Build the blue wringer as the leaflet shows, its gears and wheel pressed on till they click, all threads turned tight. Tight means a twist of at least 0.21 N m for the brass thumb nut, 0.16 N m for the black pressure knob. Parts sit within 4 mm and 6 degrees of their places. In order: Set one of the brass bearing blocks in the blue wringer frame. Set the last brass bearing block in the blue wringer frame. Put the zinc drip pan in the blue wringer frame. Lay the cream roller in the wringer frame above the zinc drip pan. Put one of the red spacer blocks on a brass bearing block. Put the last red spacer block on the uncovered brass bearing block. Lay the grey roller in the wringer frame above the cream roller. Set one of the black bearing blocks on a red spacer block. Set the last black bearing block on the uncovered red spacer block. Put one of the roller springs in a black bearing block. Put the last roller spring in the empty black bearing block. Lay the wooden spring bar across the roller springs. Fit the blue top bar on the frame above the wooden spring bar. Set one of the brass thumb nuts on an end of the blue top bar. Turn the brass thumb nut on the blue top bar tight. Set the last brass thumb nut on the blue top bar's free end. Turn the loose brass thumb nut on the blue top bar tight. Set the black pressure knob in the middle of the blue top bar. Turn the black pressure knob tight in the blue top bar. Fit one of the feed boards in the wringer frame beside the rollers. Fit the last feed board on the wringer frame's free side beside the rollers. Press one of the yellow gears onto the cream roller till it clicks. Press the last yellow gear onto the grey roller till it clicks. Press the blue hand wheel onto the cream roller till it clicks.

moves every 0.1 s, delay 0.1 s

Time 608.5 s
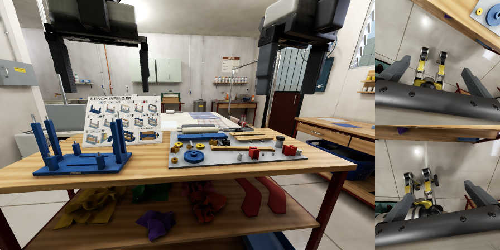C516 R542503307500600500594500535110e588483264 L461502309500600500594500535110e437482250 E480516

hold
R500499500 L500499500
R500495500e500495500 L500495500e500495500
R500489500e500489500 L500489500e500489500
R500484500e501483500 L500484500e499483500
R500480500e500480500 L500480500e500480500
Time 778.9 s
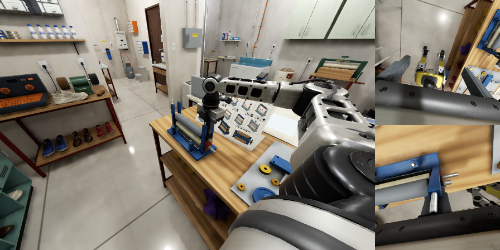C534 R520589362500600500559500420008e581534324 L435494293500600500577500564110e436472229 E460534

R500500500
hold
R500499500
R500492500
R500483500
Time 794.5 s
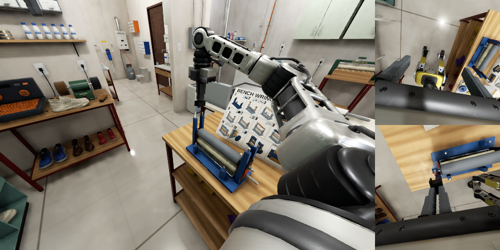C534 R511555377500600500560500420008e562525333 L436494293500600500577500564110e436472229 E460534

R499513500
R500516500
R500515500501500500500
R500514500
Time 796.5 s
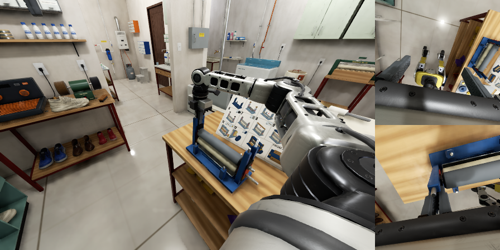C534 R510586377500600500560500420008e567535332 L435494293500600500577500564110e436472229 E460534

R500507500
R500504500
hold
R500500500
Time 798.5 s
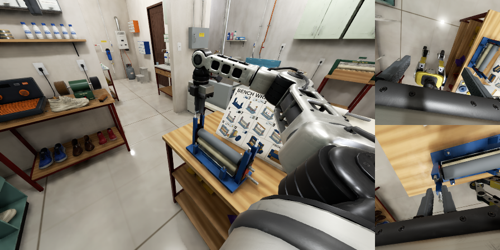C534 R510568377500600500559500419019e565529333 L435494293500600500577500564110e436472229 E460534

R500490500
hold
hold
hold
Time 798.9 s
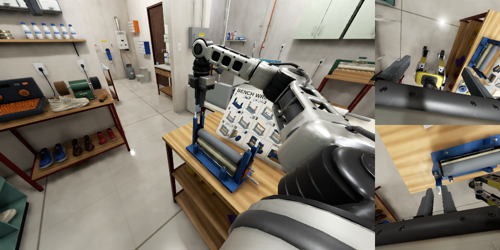C534 R510562377500600500559500419019e564528333 L436494293500600500577500564110e436472229 E460534

B498500500
B493500500
B486500500
B478500500
B471500500
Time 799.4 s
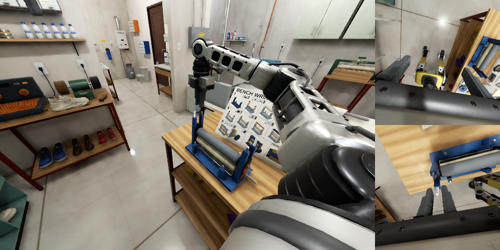C534 R510562377500600500559500419019e564528333 L435494293500600500577500564110e436472229 E460534

B464500500
B457500500
B451500501
B446500501
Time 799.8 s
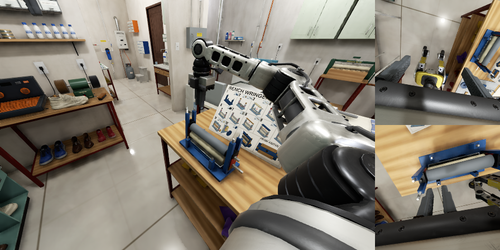C534 R510563377500600500559500419019e564528333 L435494293500600500577500564110e436472229 E460534

B442500500
B437500500
B433500500
B430500501
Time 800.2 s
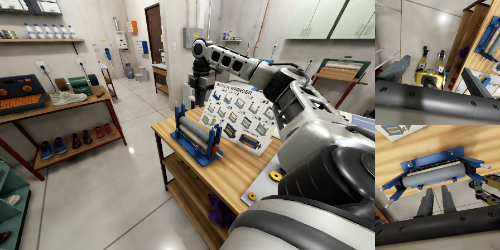C534 R510562377500600500559500419019e564528333 L436494293500600500577500564110e436472229 E460534

B429500501
B428500500
B427500500
B427500500
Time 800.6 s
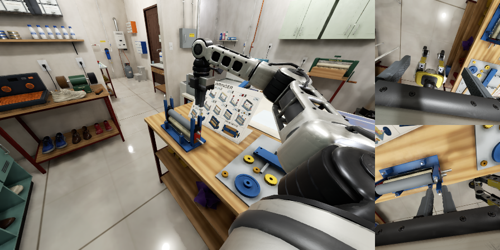C534 R510562377500600500559500419019e564528333 L436494293500600500577500564110e436472229 E460534

B427500501
B429500501
B432500501
B436500500
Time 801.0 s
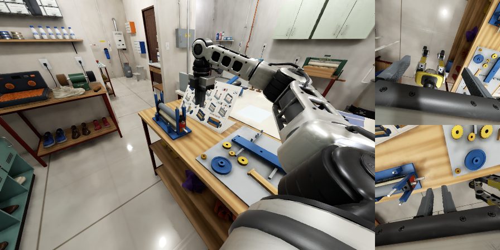C534 R510562377500600500559500419019e564528333 L436494293500600500577500564110e436472229 E460534

B440500500
B444500500
B449500500
B455500500
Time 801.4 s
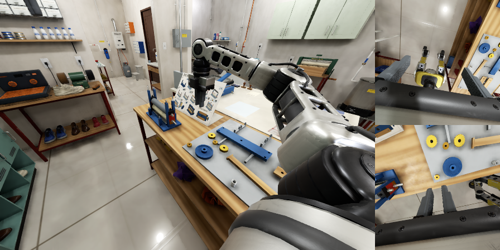C534 R510562377500600500559500419019e564528333 L435494293500600500577500564110e436472229 E460534

B462500500
B468500501
B475500501
B483500500
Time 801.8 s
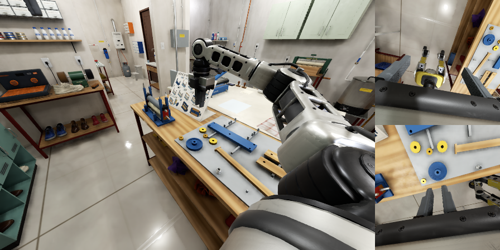C534 R510562377500600500559500419019e564528333 L435494293500600500577500564110e436472229 E460534

B490500499
hold
hold
hold
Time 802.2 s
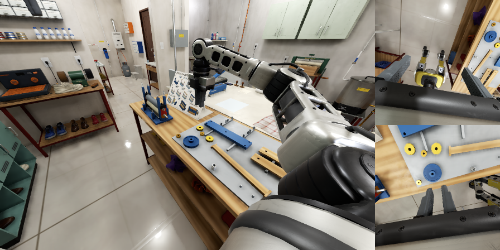C534 R510562377500600500559500419019e564528333 L435494293500600500577500564110e436472229 E460534

hold
hold
R502506494500500500523
R505513488
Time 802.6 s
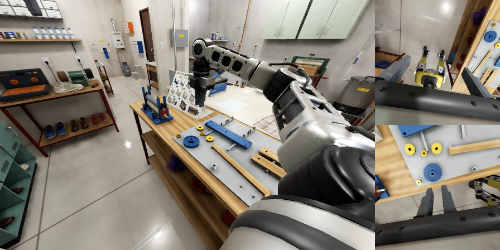C534 R510562377500600500559500419019e564528333 L435494293500600500577500564110e436472229 E460534

R509523480500499500500
R512530473
R514535468500498500500
R514536466
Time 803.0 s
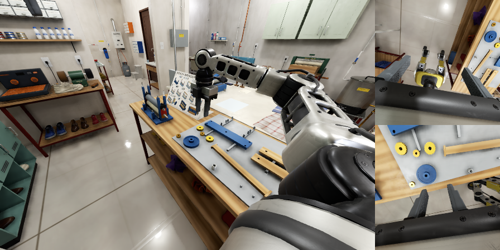C534 R514571369500600500560500420042e572531330 L435494293500600500577500564110e436472229 E460534

R514537465500499500500
R514538465499499500500
R514538465499498500500
R514537466500498500500
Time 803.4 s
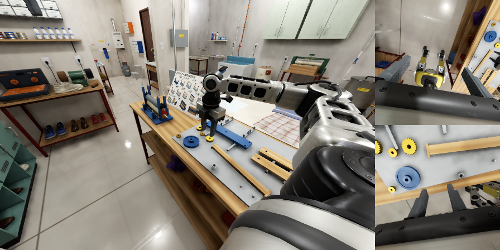C534 R519587354500600500561500421042e584535322 L435494293500600500577500564110e436472229 E460534

R513535468
R512531470500499500500
R509524477
R506516485499499500500
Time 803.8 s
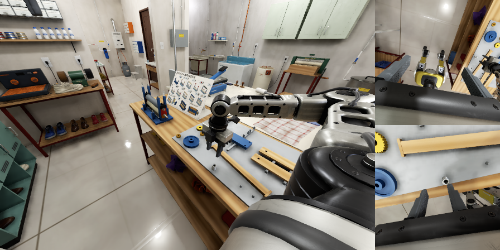C534 R525602341500600501563501423042e592536315 L435494293500600500577500564110e436472229 E460534

R503508493
hold
hold
hold
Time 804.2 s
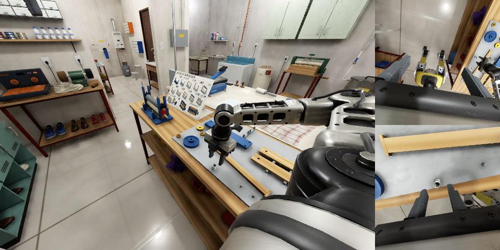C534 R527606337500600500564500423042e593536313 L435494293500600500577500564110e436472229 E460534

hold
hold
R500499501
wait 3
R499507500
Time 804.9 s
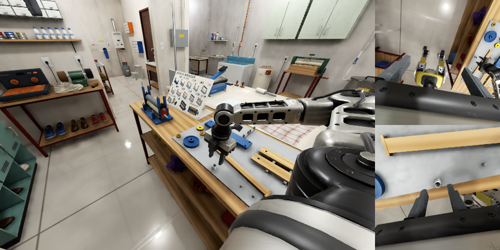C534 R527606337500600500564500423042e593536313 L435494293500600500577500564110e436472229 E460534

R498514499
R499518499500499500500
R500518499
R500516500
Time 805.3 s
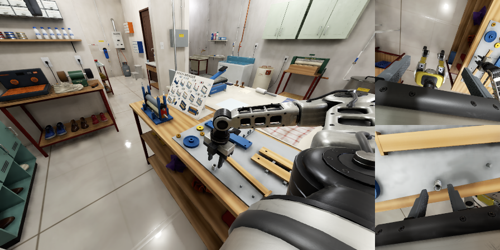C534 R526612337500600500565500424042e592537315 L435494293500600500577500564110e436472229 E460534

R500513500
R500510500
R500509500
R500505500
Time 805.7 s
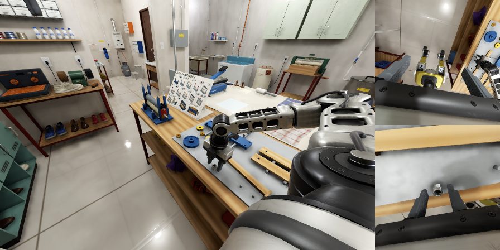C534 R526617337500600500565500424042e591537316 L435494293500600500577500564110e436472229 E460534

hold
hold
R500500500
R500500500501500500497
hold
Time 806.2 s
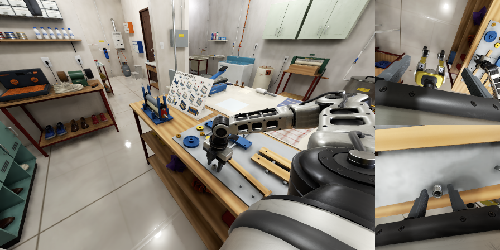C534 R526618337500600500565500424041e591538316 L435494293500600500577500564110e436472229 E460534

R500500500500500500497
hold
R500500500500500500497
hold
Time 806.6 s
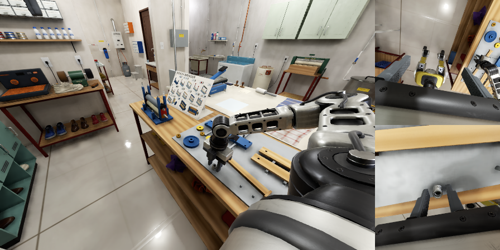C534 R526618337500600500565500424033e591538316 L435494293500600500577500564110e436472229 E460534

R500500500500500500497
hold
R500500500500500500497
hold
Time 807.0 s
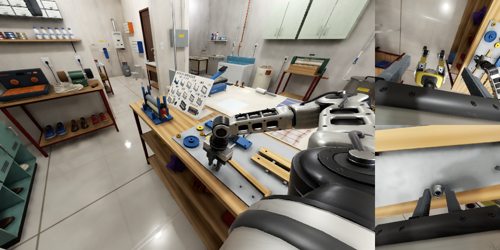C534 R526618337500600500565500424027e591538316 L435494293500600500577500564110e436472229 E460534

R500500500500500500497
hold
R500500500500500500497
hold
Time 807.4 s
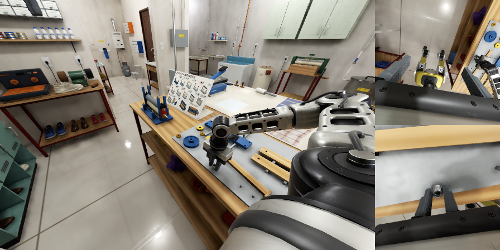C534 R526618337500600500565500424021e591538316 L435494293500600500577500564110e436472229 E460534

R500500500500500500497
hold
R500500500500500500497
hold
R500499500
R500492500
R500483500
R500472500500500500497
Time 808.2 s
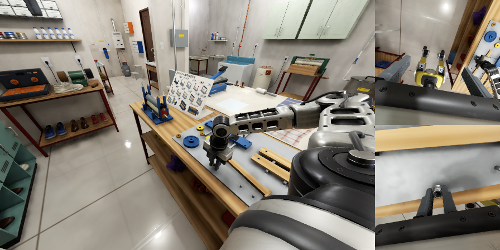C534 R526617337500600500565500424019e591537316 L435494293500600500577500564110e436472229 E460534

R499462501
R497454505
R495452510
R488457521500501500500
